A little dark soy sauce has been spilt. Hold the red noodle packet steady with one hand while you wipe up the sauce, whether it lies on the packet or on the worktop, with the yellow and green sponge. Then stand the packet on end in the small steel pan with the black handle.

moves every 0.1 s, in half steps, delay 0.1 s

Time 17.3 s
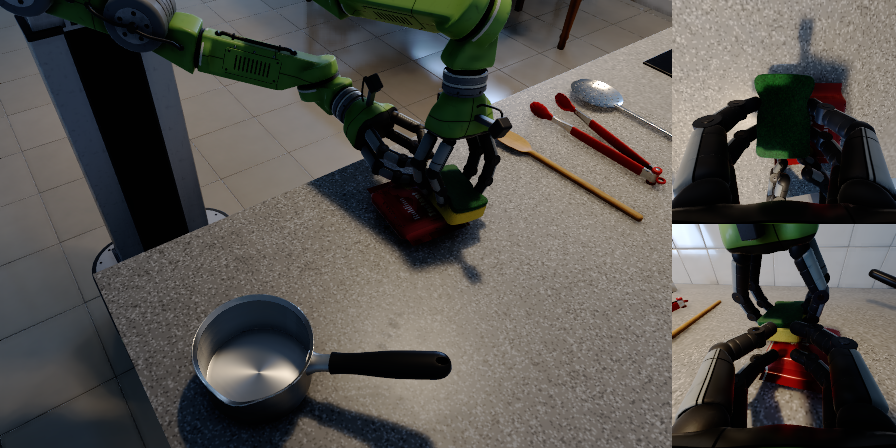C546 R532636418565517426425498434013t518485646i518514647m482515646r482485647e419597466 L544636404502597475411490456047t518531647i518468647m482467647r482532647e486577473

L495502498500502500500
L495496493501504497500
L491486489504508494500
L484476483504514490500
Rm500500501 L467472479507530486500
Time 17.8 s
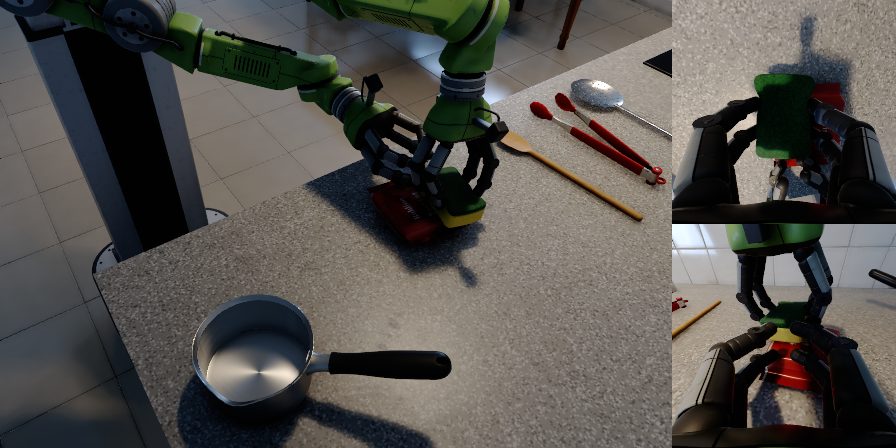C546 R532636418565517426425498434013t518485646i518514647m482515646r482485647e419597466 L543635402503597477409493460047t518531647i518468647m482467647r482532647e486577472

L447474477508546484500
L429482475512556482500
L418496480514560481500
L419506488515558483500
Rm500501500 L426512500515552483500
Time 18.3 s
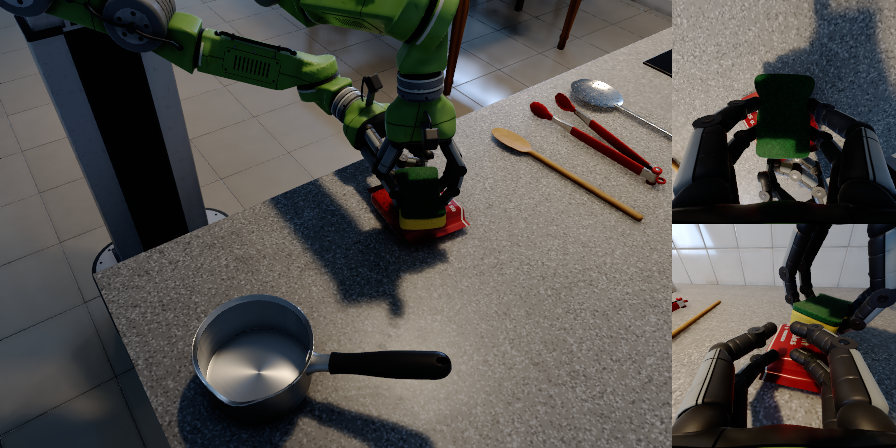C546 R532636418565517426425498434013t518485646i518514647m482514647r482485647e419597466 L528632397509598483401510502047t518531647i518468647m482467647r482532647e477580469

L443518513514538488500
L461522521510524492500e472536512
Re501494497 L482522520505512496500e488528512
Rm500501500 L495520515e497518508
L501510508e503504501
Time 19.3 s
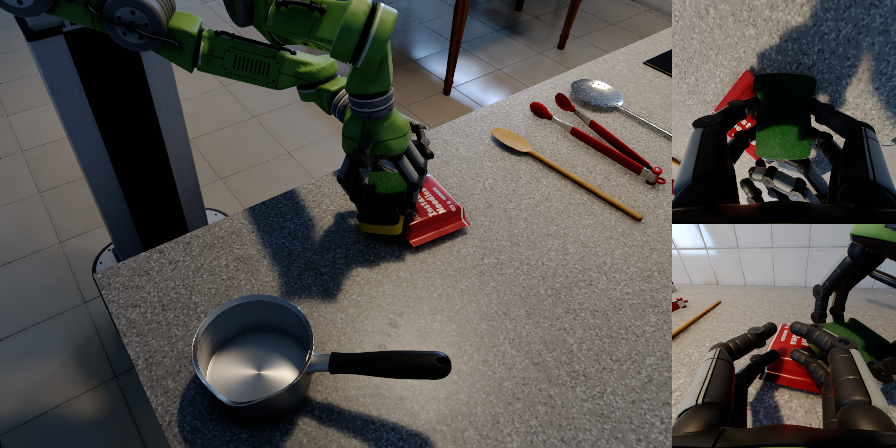C546 R532636418565517426425498434013t518485646i518514647m482515647r482485647e420597466 L518638400518598491407520530047t518531647i518468647m482467647r482532647e467590471

L499502492510506483500
L498502494509504485500
L500500496508504488500r500496500
L500498496508504488500
L502498495509504485500
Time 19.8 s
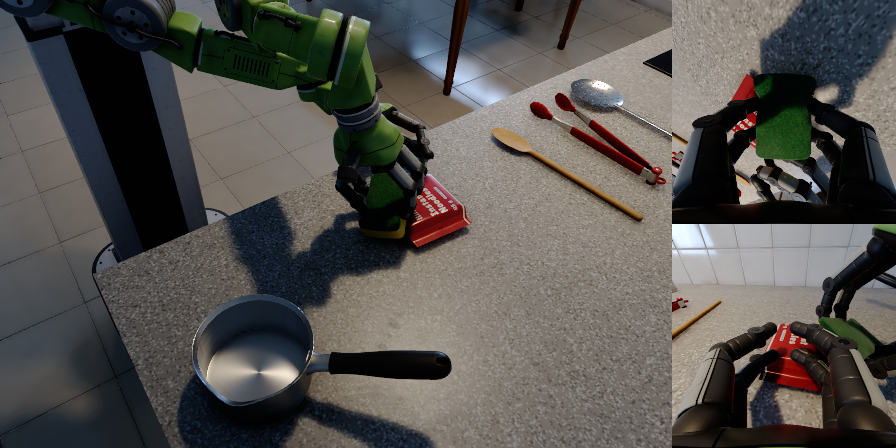C546 R532636419565517426425498434013t518485646i518514647m482515647r482485647e420597466 L519638399530595497411529536047t518531647i518468647m482467647r482533647e464590468

Rr500501500 L502498495510504483500
L502496495510504483500
L502496495509504485500
L501496497505504491500
L497494497502504499500
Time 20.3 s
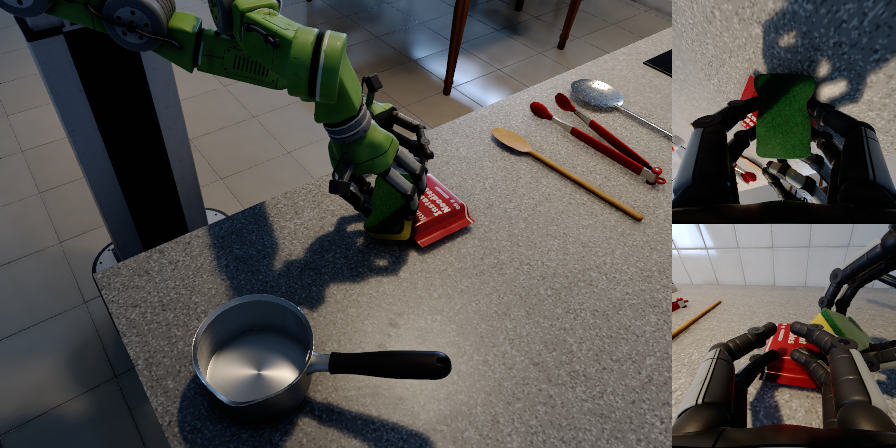C546 R532636418565517426425498434013t518485646i518514647m482515647r482485647e420597466 L520637398542591504417537542047t518531647i518468647m482467647r482533647e461590465

L491488495501508508500
Rr500502499 L485480489501516517500
L473482483497526529500
L464490480495536541500
L458502478494546548500
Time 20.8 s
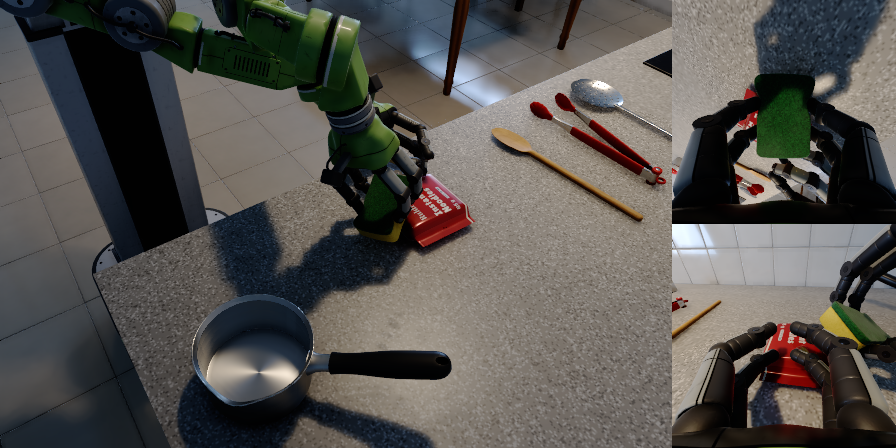C546 R532636418565517426425498434013t518485646i518514647m482515647r482486646e420597466 L516635395529596499419525554047t518531647i518468647m482467647r482533647e463586464

L459512480493552551500
L461522484492554549500
L466528490492554542500
L474526496493544529500
Rm500500501r500500501 L484518498494530518500
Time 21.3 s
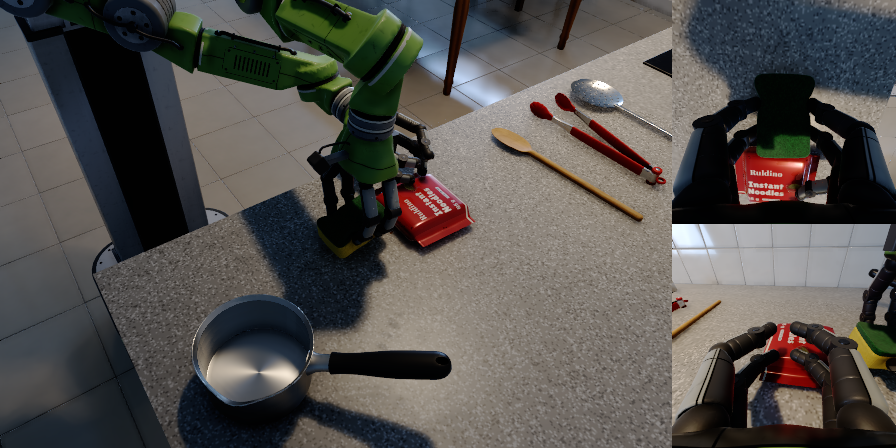C546 R532636418565517426425498434013t518485646i518514647m482515647r482486646e420597466 L506640390487599490446501584047t518531647i518468647m482467647r482533647e472580462

L488508498496514510500
Rr500499500 L494502500
hold
Rm500501500
hold
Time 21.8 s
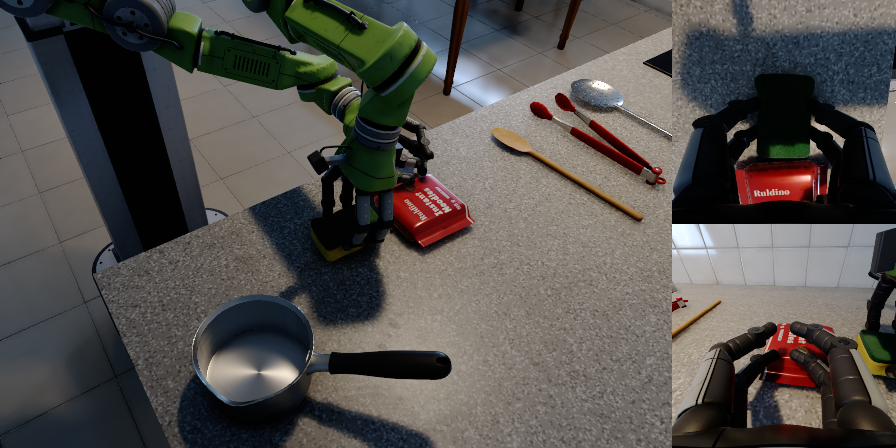C546 R532636418565517426425498434013t518485646i518514647m482514647r482486646e419597466 L505642390480597490454500589047t518531647i518468647m482467647r482533647e475579461

hold
L503498503
Rm500501500 L510498504498496501500
L520500507499494503500
L525502509498492505500
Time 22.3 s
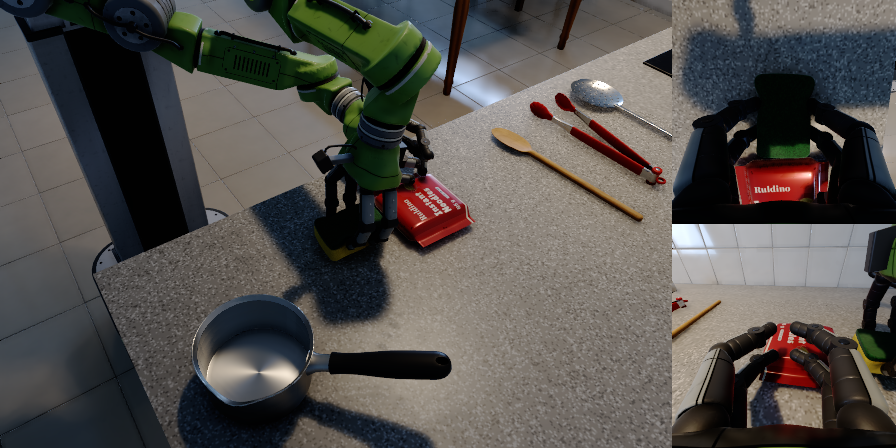C546 R532636418565517426425498434013t518485646i518514647m482514647r482486646e419597466 L507642390480597489453500588047t518531647i518468647m482467647r482533647e475579461

L528500510497492503500
Rr500500501 L524500512497494503500
R496500502 L517498510
R499500503 L511500511
R499500503 L508502508
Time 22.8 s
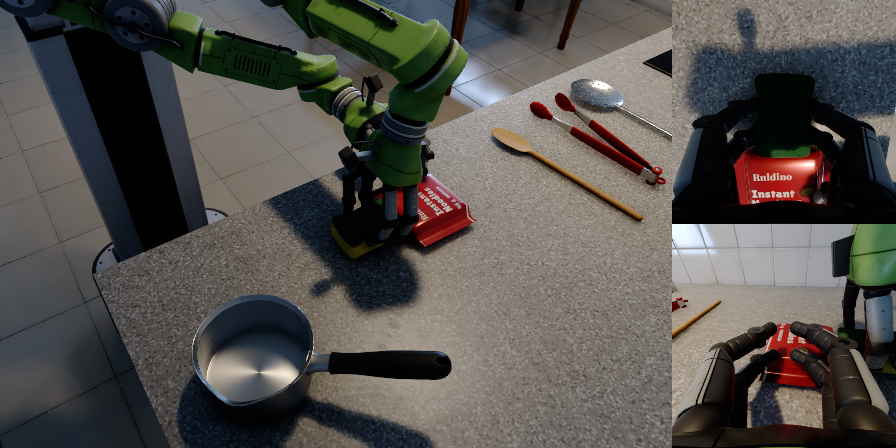C546 R532636419565517426425498434013t518485646i518514647m482514647r482486647e420597466 L513642392477596486449500586047t518531647i518468647m482467647r482533647e480577462

R499500503 L502504506500500500500m500505500
Rr500500499 L500506504
L497508503
L496506502
L496504502
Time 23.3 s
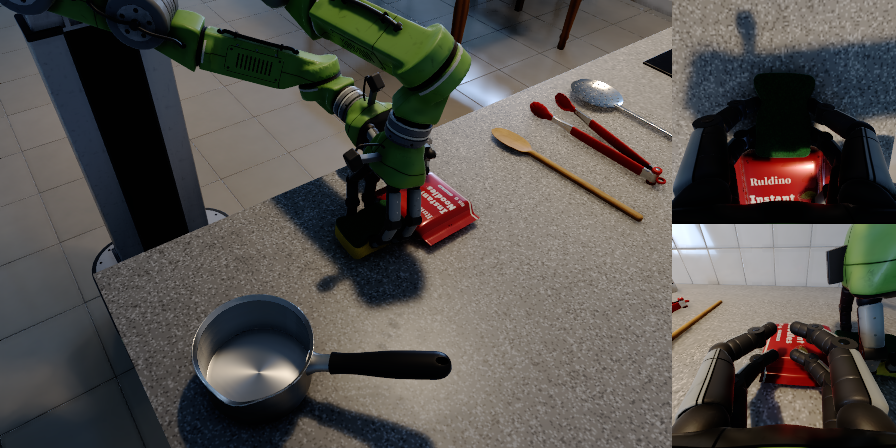C546 R533636419565517426425498434013t518485646i518514647m482514646r482485646e421596466 L514644393477596486449500586047t518531647i518468647m482467647r482533647e481577463

L498502501
L497502499
L498502496
L500500494
hold
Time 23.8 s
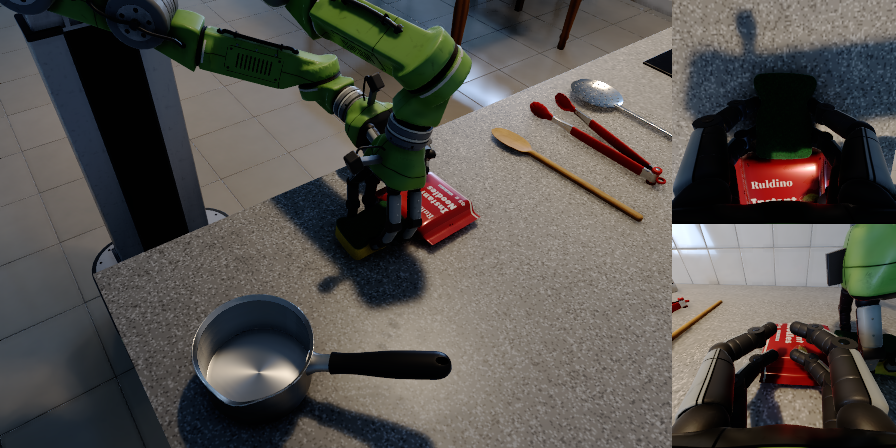C546 R533636419565517426425498434013t518485646i518514647m482514647r482485646e421596466 L514644392477596486449500586047t518531647i518468647m482468647r482533647e481577462

Rr500501501 L496500500
L489500505
L485498506
L481492501501498497500
R496500500 L482480492502496495500
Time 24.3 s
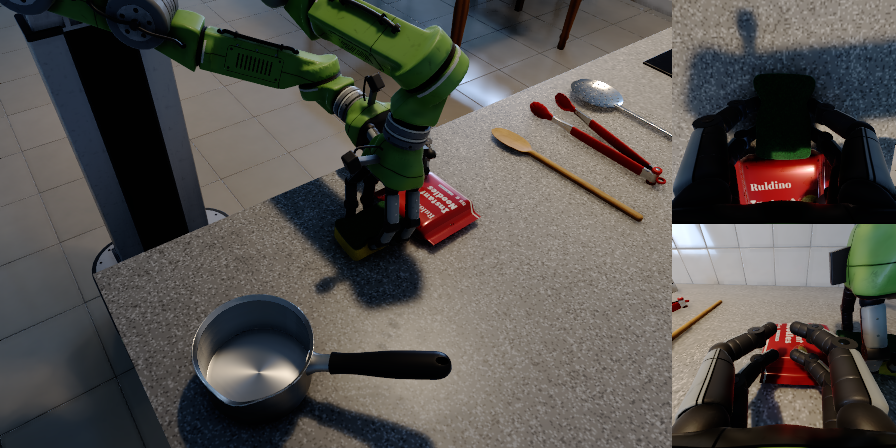C546 R533636419565517426425498434013t518485646i518514647m482514647r482486647e421596466 L513644392477596486449500586047t518531647i518468647m482468647r482533647e481577462

Rm500501500 L493462483504486494500e493484488
L508448482505474496500e503468486
Rr500500499 L528444484503458497500e512460488
L547446489501444497500e520458496
L562458502500432500500e524468505
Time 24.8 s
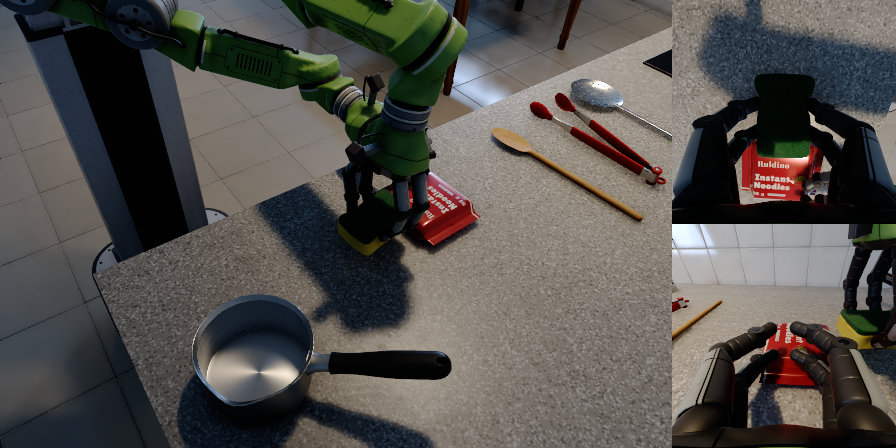C546 R533636419565517426425498434013t518485646i518514647m482514646r482486647e421596466 L516634388484598485430500572047t518531647i518468647m482467647r482533647e480573460

L568470513500426500500e524490512
Rm500501501 L568484523499428498500e520508518
L563492526499432498500e518510518
Rm500501501 L549496523499448498500e514504514
L530498516499464498500e510500509
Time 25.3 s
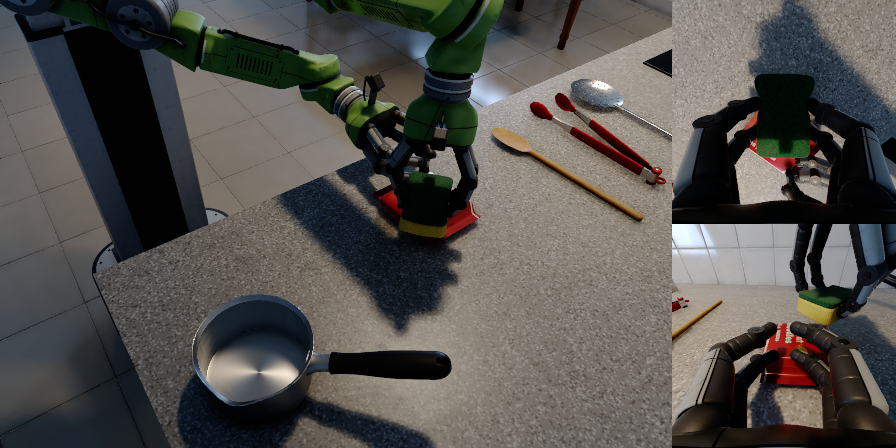C546 R533636419565517426425498434013t518485646i518514647m482515647r482486646e421596466 L534629392496598478402500518047t518531647i518468647m482467647r482533647e485570464

Rr500499501 L513498510e506500504
L502498504500494500500e504500500
hold
hold
L484500498499512498500
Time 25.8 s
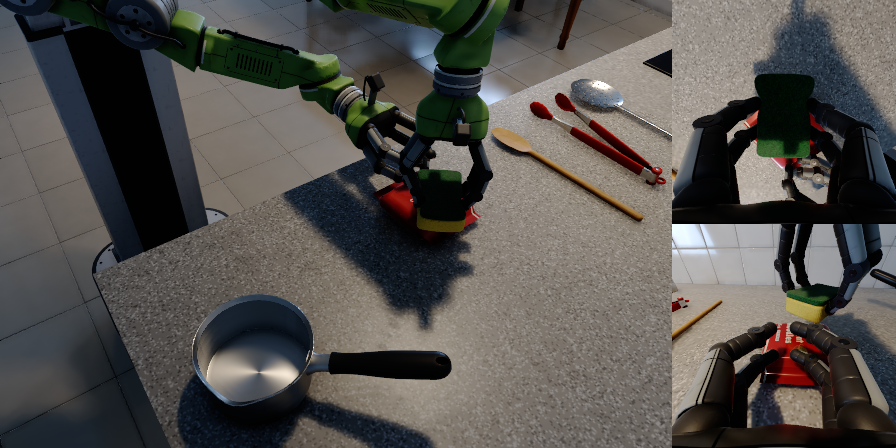C546 R533636419565517426425498434013t518485646i518514647m482514647r482486647e421596466 L537629393498597478400500507047t518531647i518468647m482467647r482533647e486570465

L472500494499524498500
L451502486500544500500
Rm500501500 L436504481500560500500
L426514483500570500500
L425526492501574502500
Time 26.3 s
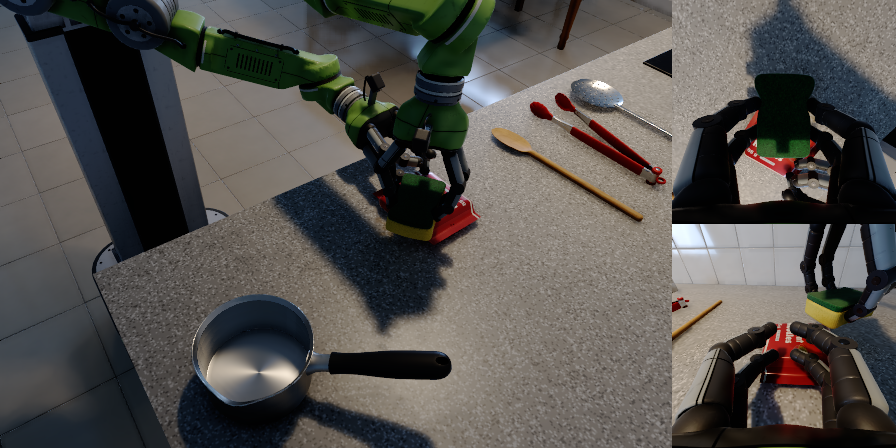C546 R533636419565517426425498434013t518485646i518514647m482514647r482486647e421596466 L527630390492597479408501540047t518531647i518468647m482467647r482533647e483572463

Rr500499500 L432536504499570503500
L443544513497560503500
L460546523496542506500
L474542526496524506500
L487534525497512503500
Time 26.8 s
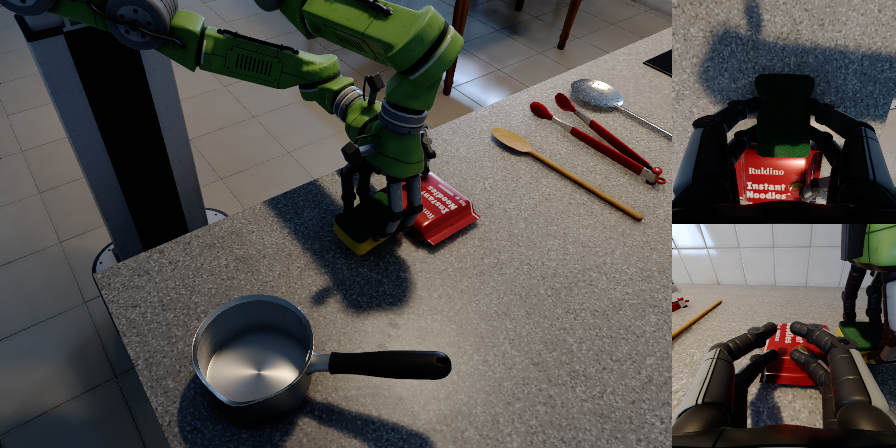C546 R533636419565517426425498434013t518485646i518514647m482514647r482485647e421596466 L513640392480597484440500580047t518531647i518468647m482467647r482533647e479579463

L494524516
L501512502
L505506491501500502500
L511504485
L515502479
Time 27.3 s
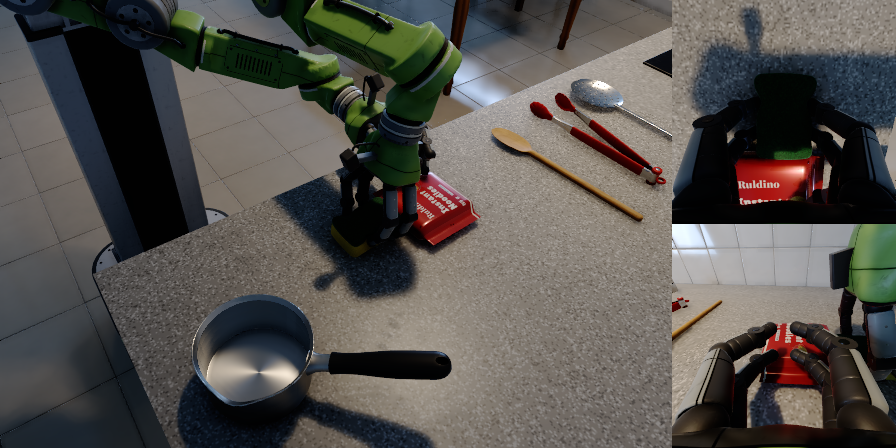C546 R533636419565517426425498434013t518485646i518514647m482515647r482485647e421596466 L513644394478596484443500582047t518531647i518468647m482468647r482533647e479582465

L510502483
L502500490
Rr500501500 L493502505
L487500516
L481502523
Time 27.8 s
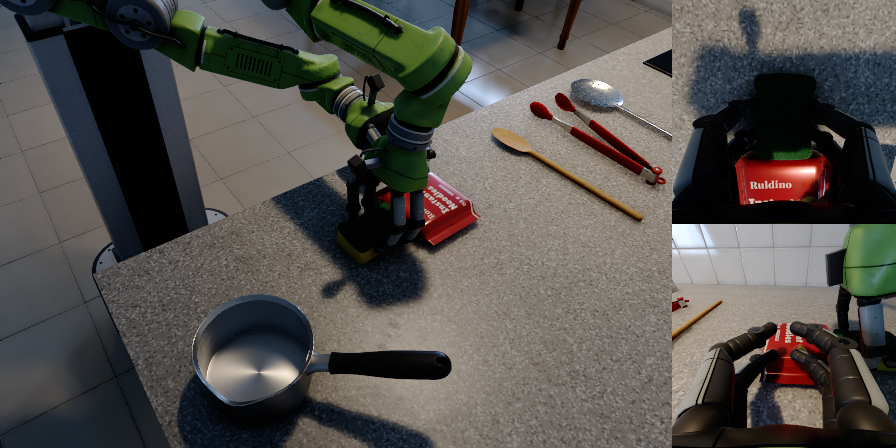C546 R533636419565517426425498434013t518485646i518514647m482515647r482485647e421596466 L515645392477596484443500582047t518531647i518468647m482468647r482533647e481578462

Re502496499 L480502524e482536520
L485502517
L493502505
L503502492
L508500482
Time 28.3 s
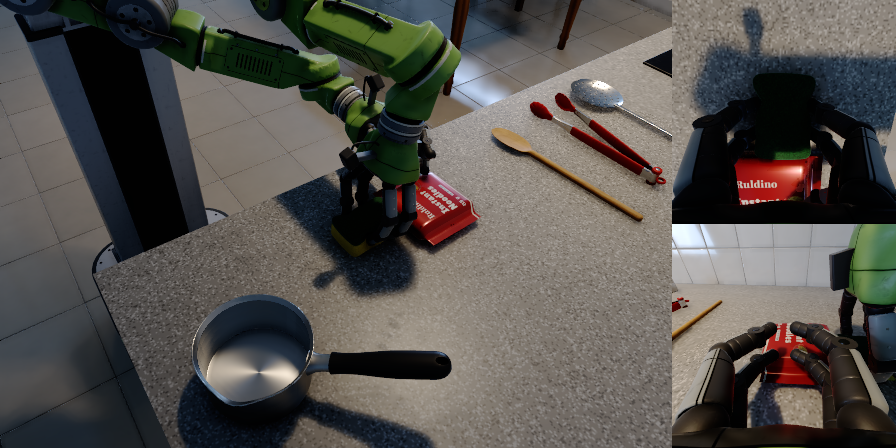C546 R533636419565517426425498434013t518485646i518514647m482515647r482486647e421596466 L513645395478596484443501582047t518531647i518468647m482467647r482532647e478584466

Rm500500501 L512496476502498499500
L510490476501496497500
L506474482502490495500
L506458489503482492500
Rm500500499 L517444493504464494500
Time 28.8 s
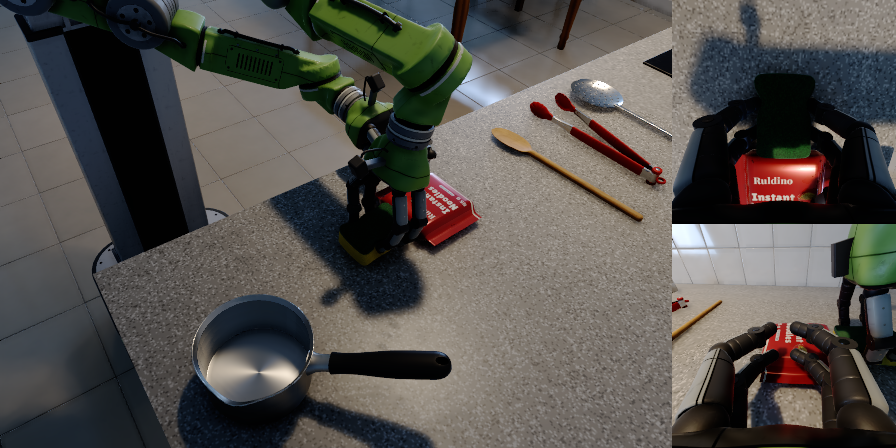C546 R533636419565517426425498434013t518485646i518514647m482515647r482486647e421596466 L516642389480597485439500579047t518531647i518468647m482468647r482533647e481577461

L530442500503448497500
Rr500499500 L551448509501436497500
L566462518499428498500
L572476526500428500500
Re502496499 L571488531500432500500e525496518
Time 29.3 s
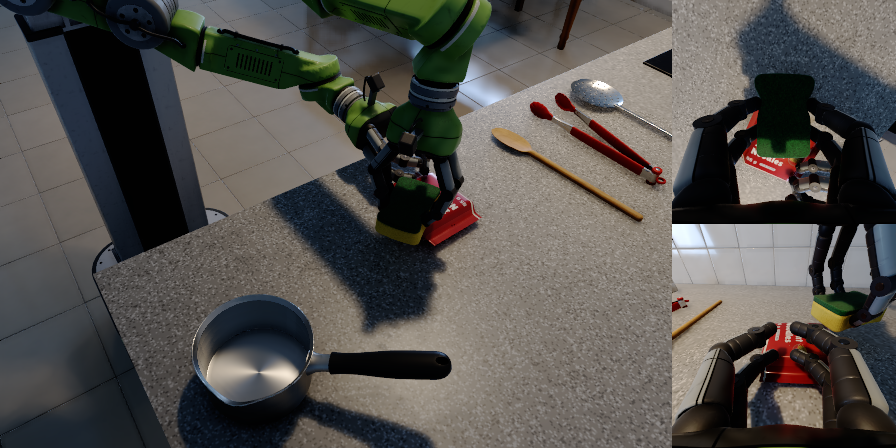C546 R533636419565517426425498434013t518485646i518514647m482515646r482486647e421596466 L528630390492597479408500538047t518531647i518468647m482468647r482533647e483571463

L554494525499448498500
L536496518499464498500
L516496508
Rm500499501 L504498505500494500500
hold
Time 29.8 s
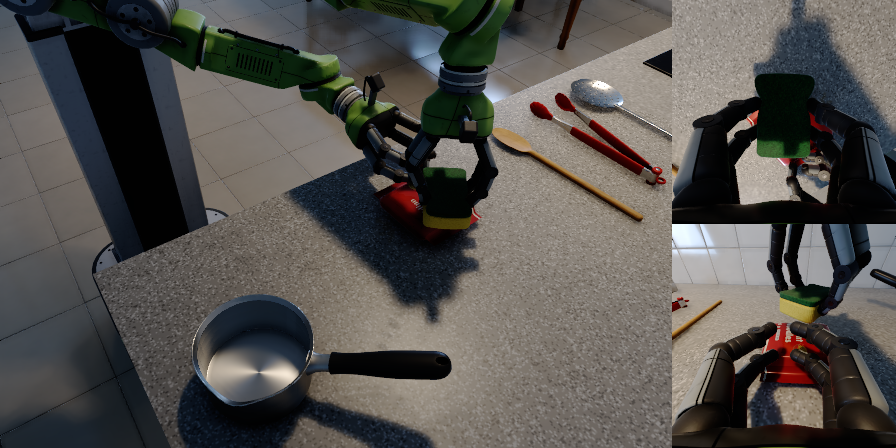C546 R533636419565517426425498434013t518485646i518514647m482515646r482485646e421595466 L539629395499597477400500505047t518531647i518468647m482468647r482533647e487570466

hold
hold
hold
Rr500501500 L485498495499510498500
L470498491500522500500
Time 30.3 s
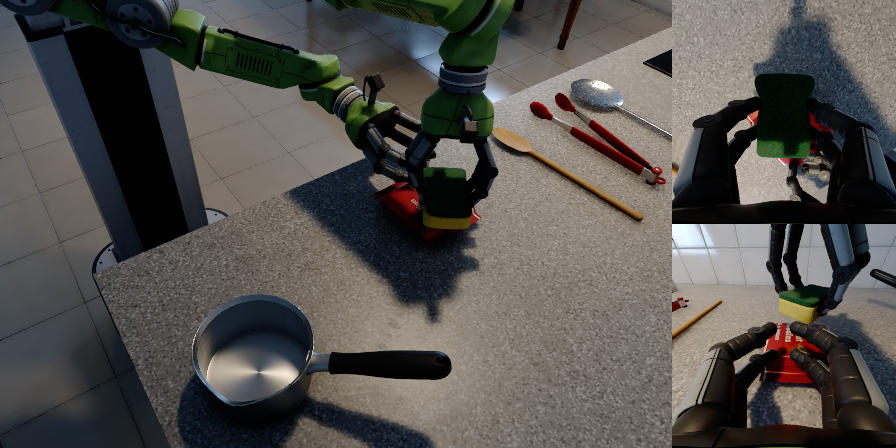C546 R533636419565517426425498434013t518485646i518514647m482514647r482485647e421595466 L539629395499597477400500505047t518531647i518468647m482468647r482533647e487570466

L449498482502540499500
Rm500500499 L434500476500556500500
L423510476500566500500
L423518482501568502500
L429530495499568503500
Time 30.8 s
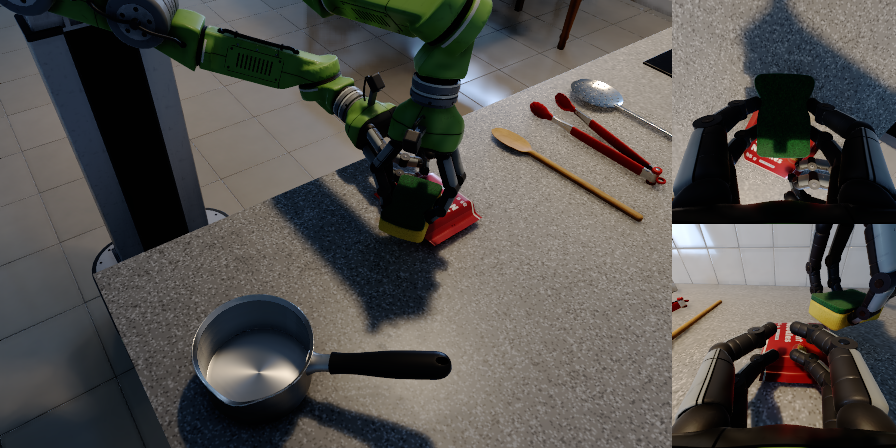C546 R533636419565517426425498434013t518485646i518514647m482514646r482486647e421595466 L525631390490597480412501547047t518531647i518468647m482468647r482533647e483571463

Rm500501500r500499500 L438538506497562503500
L452546520496548506500
L467544525494534507500
Rm500501501 L481538527494518507500
Re502496499 L487532525496508506500e500536520
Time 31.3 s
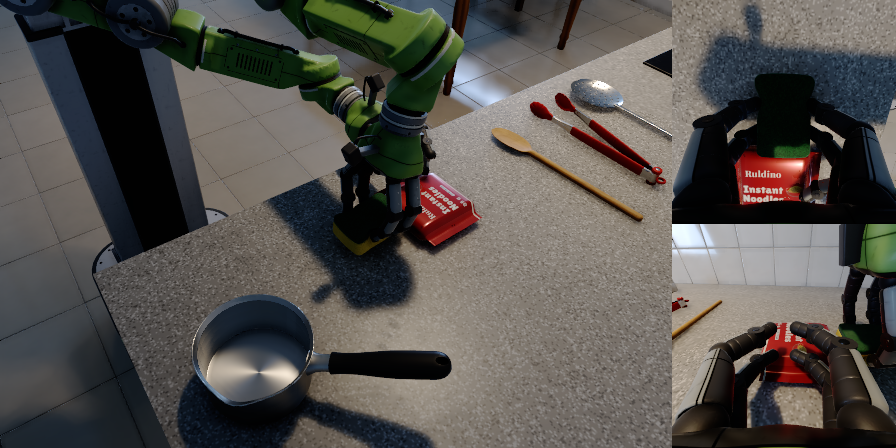C546 R533636419565517426425498434013t518485646i518514647m482514646r482486646e421595466 L513641393479596484440500580047t518531647i518468647m482468647r482533647e479579464

L492520518
L493514509
L501506497
L506506489
L514504481
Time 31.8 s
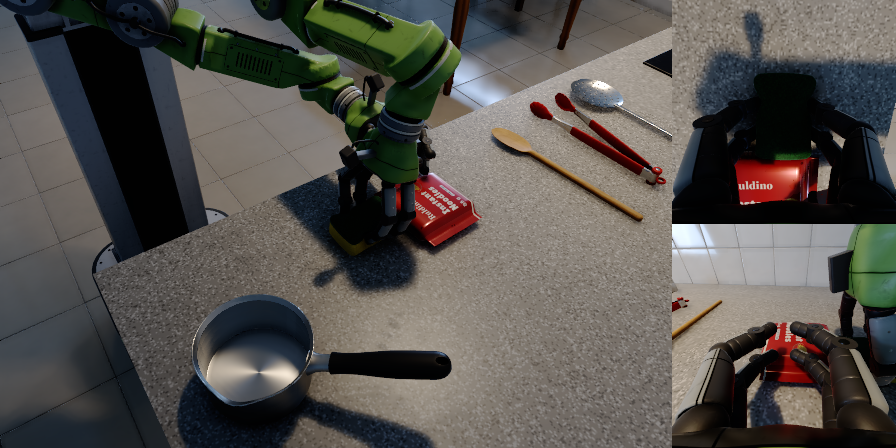C546 R533636419565517426425498434013t518485646i518514647m482514647r482485646e421595466 L512645395476596483442500581047t518531647i518468647m482468647r482533647e478584467

Rr500501500 L518502475
L517502473
L511502480
L500502496
L489502511
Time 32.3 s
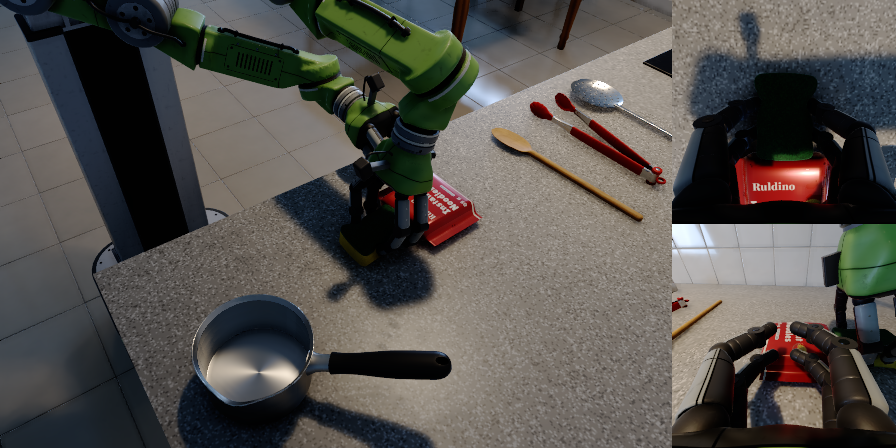C546 R533636419565517426425498434013t518485646i518514647m482515647r482486647e421595466 L516645390476596483442500581047t518531647i518468647m482469647r482533647e483575461

L480502524
L476502532
L476502530
L481502523501500502500
L492504508
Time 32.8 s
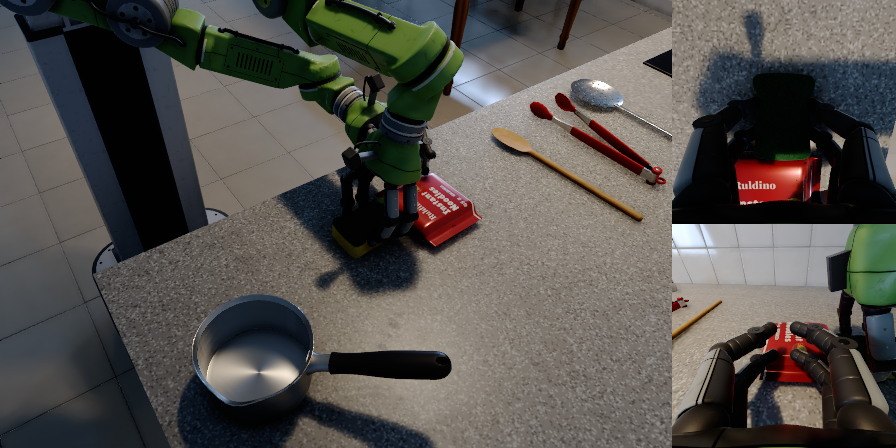C546 R533636419565517426425498434013t518485646i518514647m482515647r482486646e421595466 L512645395477596482442501581047t518531647i518468647m482467647r482532647e479583466

L503504492
L511502480
R497500499 L517502473
L517502473
L511500480
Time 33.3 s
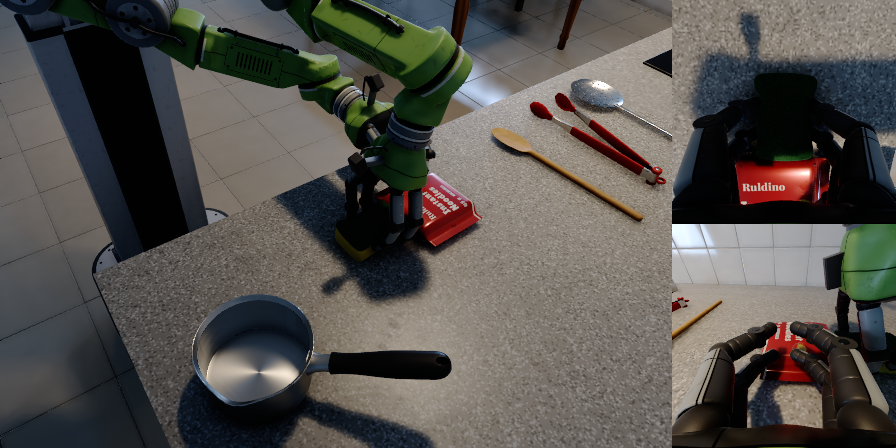C546 R533636419565517426425498434013t518485646i518514647m482515647r482486646e421595466 L515645391475595483442500581047t518531647i518468647m482468647r482533647e482579463

L500500496
Rr500499500 L491502510
L481502523
L476502532
L476502532
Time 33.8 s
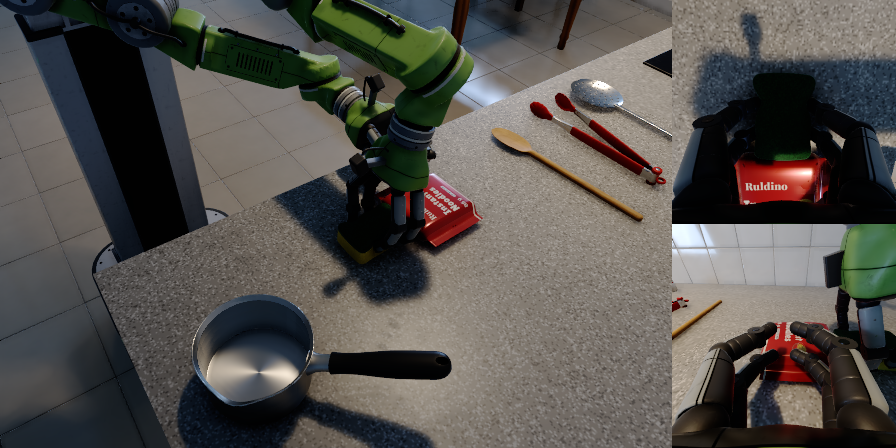C546 R533636419565517426425498434013t518485646i518514647m482514647r482485646e421595466 L514645392476595482442500581047t518531647i518468647m482467647r482532647e482578463

L481502523
L492504508
L503504492
Rr500500501 L511502480
L517502473
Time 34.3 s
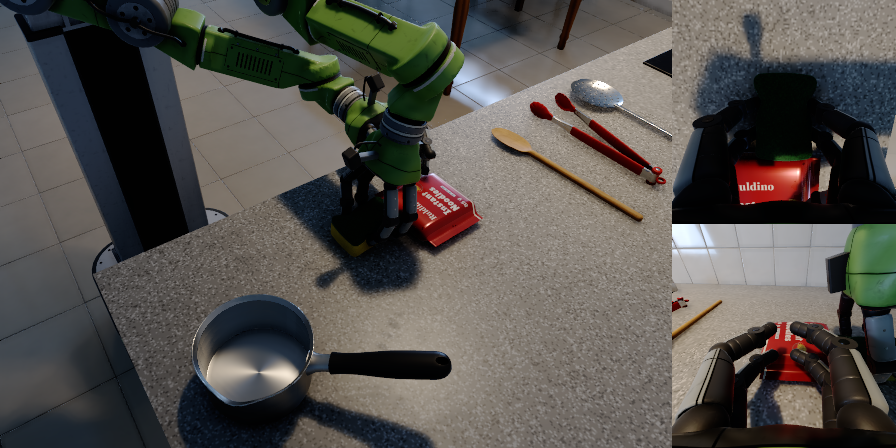C546 R533636419565517426425498434013t518485646i518514647m482515647r482485646e421595466 L513645394476595483442500581047t518531647i518468647m482468647r482533647e479582466

Rm500500499 L515502474
L512500482
L502492488501496497500
L496480495502492495500
L496464495505484491500
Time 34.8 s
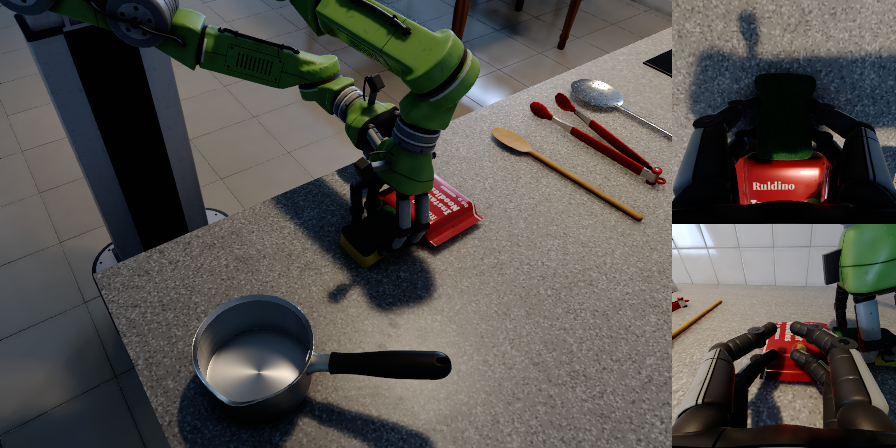C546 R533636419565517426425498434013t518485646i518514647m482515646r482485647e421595466 L516644389476596483441499581047t518531647i518468647m482468647r482533647e484574460

Rm500499501r500500499 L502448495507476491500
L518442497506460493500
L538444504503446497500e507478506
L556456514501436497500
L566470522501432497500
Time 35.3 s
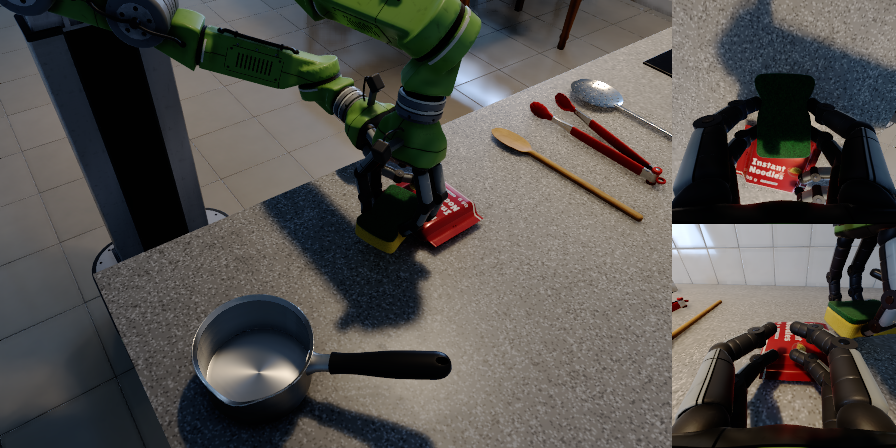C546 R533636419565517426425498434013t518485646i518514647m482514647r482485646e421595466 L522632388487597481418500557047t518531647i518468647m482468647r482533647e482570461

L568484528500432500500
L566490529500438500500
L549496525500452500500
Rm500501500 L533498517499468498500
L515498509499484498500
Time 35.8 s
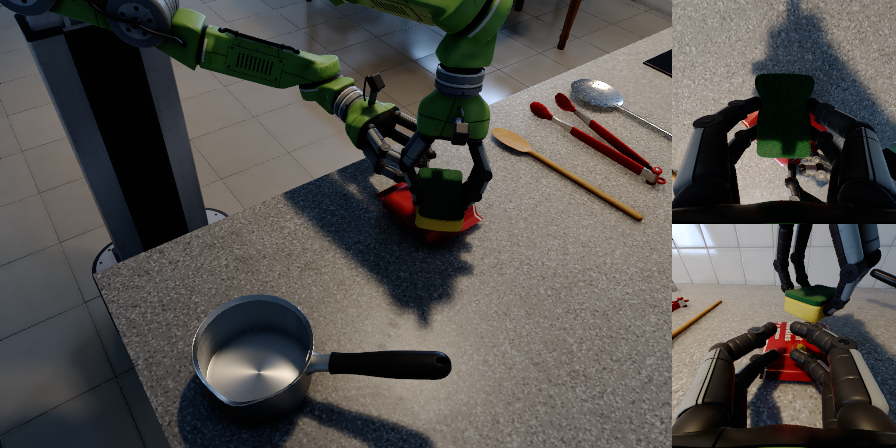C546 R533636419565517426425498434013t518485646i518514647m482514647r482486646e421595466 L538629394498598478400499509047t518531647i518468647m482468647r482533647e487567465

L503496503499494498500
hold
hold
R496494500r500500501 L504492509502492499500e504504500
R494486500e490510498 L515486520503482501500e509510505
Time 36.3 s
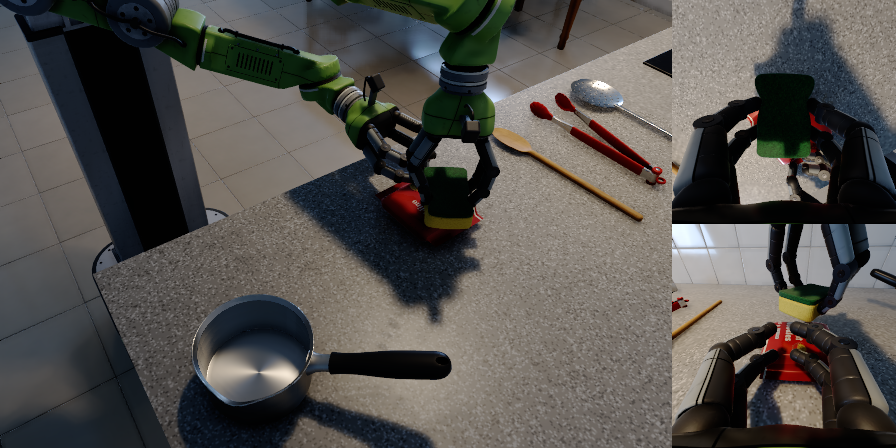C546 R533636419565517426425498434013t518485646i518514647m482515647r482486646e421595466 L540629395500597478400500504047t518531647i518468647m482468647r482533647e487568466

R488476498e478522498 L531480537503466501500e514512512
R481468495 L542478550505454502500
R460468486499502498500 L557482563505440502500
R439474478499504498500 L563494569505432502500
R415484468500506500500 L565518573504430500500
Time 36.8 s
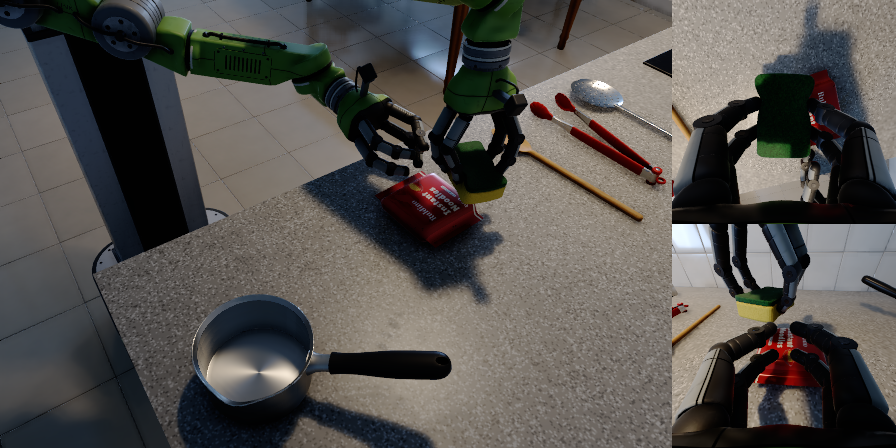C546 R528631417564518426425498434013t518485646i518514647m482515647r482485647e414600466 L552625406505598482406499465047t518531647i518468647m482468647r482533647e490568469

R400488462500508500500 L563536567504434498500e528520521
R392496459497508499500 L551554555502446499500
R388498456497510499500 L538556540501458497500
R388500456499510498500 L522552526501476497500
R386496456499510498500 L509544511498488496500i500504499m500504499r500495499
